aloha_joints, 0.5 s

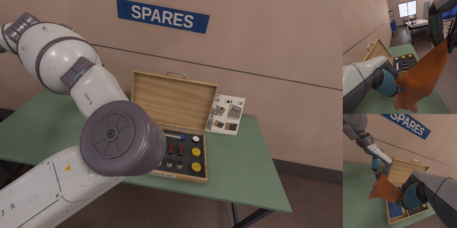R joints 149 32 -92 114 89 -91 91, 617 15 511, -5 6 -100, 99 -16 -6, 0, tips 21 51 154, 30 64 155, 8 60 154. L joints 128 47 -89 89 123 -67 -6, 740 119 420, -29 -19 -94, -59 81 2, 0, tips 20 -49 154, 31 -64 155, 8 -60 154. Torso joints 457. Base. Camera 296 -562 928, 67 31 -67, 52 -84 13
[2.238, 0.821, -1.553, 1.560, 2.145, -1.177, -0.111, 0.00, 0.020, -0.049, 0.154, 0.031, -0.064, 0.155, 0.008, -0.060, 0.154, 2.605, 0.552, -1.602, 1.982, 1.553, -1.593, 1.595, 0.00, 0.021, 0.051, 0.154, 0.030, 0.064, 0.155, 0.008, 0.060, 0.154, 0.457, 0.000, 0.000, 0.000]

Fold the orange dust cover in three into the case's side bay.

[2.173, 0.885, -1.527, 1.608, 2.226, -1.165, -0.089, 0.00, 0.027, -0.090, 0.134, 0.028, -0.035, 0.142, 0.007, -0.048, 0.147, 2.551, 0.600, -1.539, 1.987, 1.541, -1.476, 1.327, 0.00, 0.027, 0.092, 0.134, 0.028, 0.036, 0.142, 0.007, 0.048, 0.148, 0.457, 0.000, 0.000, 0.000]
